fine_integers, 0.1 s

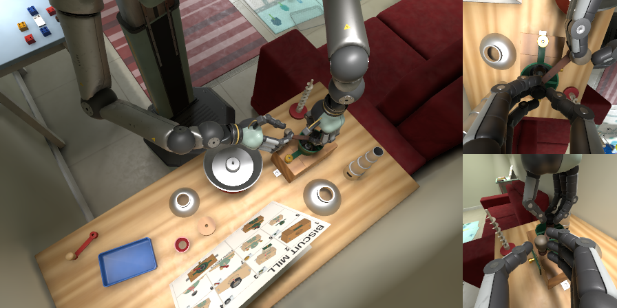R 579 -26 191, 50 81 -31, 85 -52 1, 22, tips 0 -21 145, 23 19 147, 0 19 147, -23 19 147. L 651 42 196, 0 0 -100, -99 14 0, 22, tips 0 18 144, 23 -7 143, 0 -22 147, -23 -7 143. Base. Camera 741 -427 977, -26 28 -92, 70 72 2
57871,-2611,19052,-18885,-10646,-13689,2235,0,-2064,14498,2303,1912,14694,0,1941,14670,-2303,1913,14694,65055,4182,19553,20545,-23736,48,2183,0,1770,14441,2303,-654,14341,0,-2183,14723,-2303,-660,14347,0,0,0

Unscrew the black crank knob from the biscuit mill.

57907,-2663,19122,-18886,-10648,-13687,2167,0,-2053,14504,2303,1914,14710,0,1857,14681,-2303,1915,14710,65223,4158,19574,24538,-19574,54,720,0,625,14044,2303,-783,14348,0,-529,14173,-2303,-828,14400,16,3,3
